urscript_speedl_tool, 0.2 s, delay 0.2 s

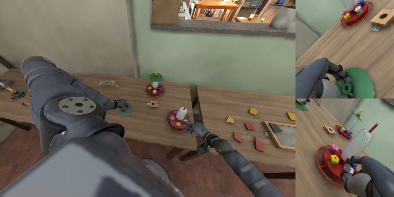R 284 661 241, -9 97 24, -33 -26 91, 0, tips 33 78 94, 29 110 122, 5 40 64, -10 38 58, -22 37 54. L -188 682 429, 0 100 0, -34 0 -94, 21, tips 15 -26 124, 24 -62 125, 6 -62 125, -10 -40 66, -21 -39 60. Base. Head 41 52. Camera 1505, 0 79 62, 100 0 0

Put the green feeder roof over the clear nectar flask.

speedl(in_tool([0.000, 0.000, 0.000, 0.00, 0.00, 0.00]), a=5) # right
rq_move(255) # right
set_thumb([0.000, 0.000, 0.000]) # right
set_index([0.000, 0.000, 0.000]) # right
set_middle([0.000, 0.000, 0.000]) # right
set_ring([0.000, 0.000, 0.000]) # right
set_little([0.000, 0.000, 0.000]) # right
speedl(in_tool([-0.001, -0.001, -0.016, 0.00, 0.00, 0.00]), a=5) # left
rq_move(243) # left
set_thumb([0.000, -0.020, -0.005]) # left
set_index([-0.001, 0.003, 0.001]) # left
set_middle([0.000, 0.005, 0.001]) # left
set_ring([0.003, 0.000, -0.015]) # left
set_little([0.005, 0.004, -0.011]) # left
set_base([0.000, 0.000, 0.00])
set_head([0.00, 0.00])
